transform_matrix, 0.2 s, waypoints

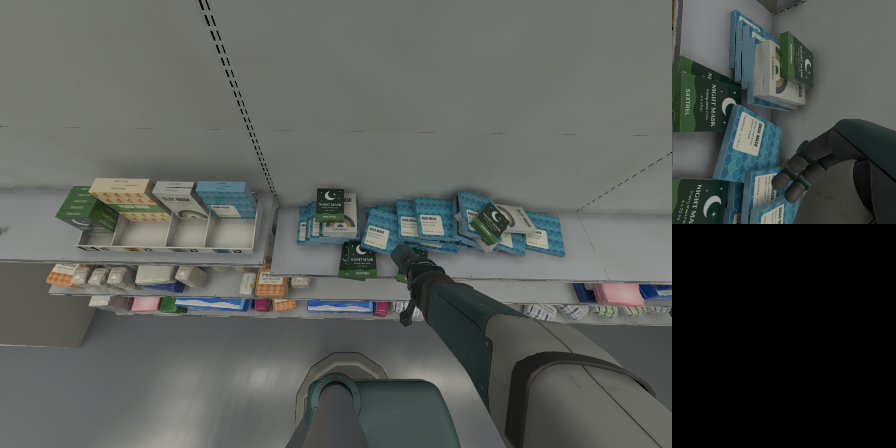R 142 457 252, 51 16 -85, -52 84 -16, 36, tips 15 21 124, 21 72 125, 4 73 125. Base. Head 90 62. Camera -60 238 890, 0 47 -88, 100 0 0
matrix: -0.685 -0.523 0.506 0.142 -0.522 0.838 0.159 0.457 -0.507 -0.155 -0.848 0.252; gripper: 0.036; thumb: 0.015 0.021 0.124; index: 0.021 0.072 0.125; middle: 0.004 0.073 0.125
base: 0.000 0.000 0.000
head: 1.569 1.081

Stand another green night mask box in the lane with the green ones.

matrix: -0.409 -0.672 0.617 0.151 -0.693 0.669 0.269 0.454 -0.594 -0.317 -0.739 0.215; index: 0.021 0.073 0.125; middle: 0.004 0.072 0.125
head: 1.567 1.081
